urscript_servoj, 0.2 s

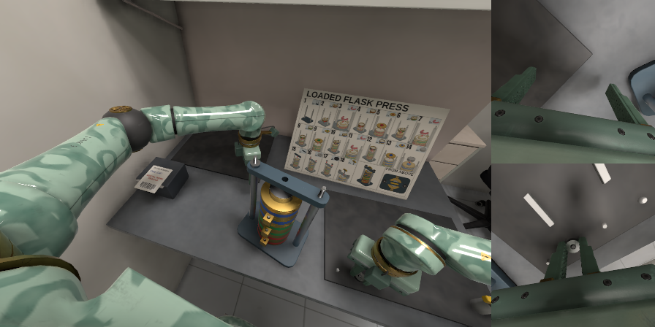R joints 86 46 -109 124 -136 86 75, 351 -185 22, 0 0 -100, -31 -95 0, 20. L joints 82 32 -88 80 110 -101 23, 542 193 63, 0 2 -100, -83 -55 -1, 110. Torso joints 358. Base. Camera 134 31 536, 64 27 -72, 39 -92 0
servoj([1.5033, 0.8115, -1.9111, 2.1646, -2.3799, 1.5051, 1.3062]) # right
rq_move(209) # right
servoj([1.4353, 0.5595, -1.5319, 1.3954, 1.9126, -1.7585, 0.4031]) # left
rq_move(0) # left
set_torso([0.358])
set_base([0.000, 0.000, 0.0000])

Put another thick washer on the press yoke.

servoj([1.5172, 0.8159, -1.9055, 2.1749, -2.3695, 1.5167, 1.3017]) # right
rq_move(255) # right
set_base([0.000, 0.000, 0.0004])
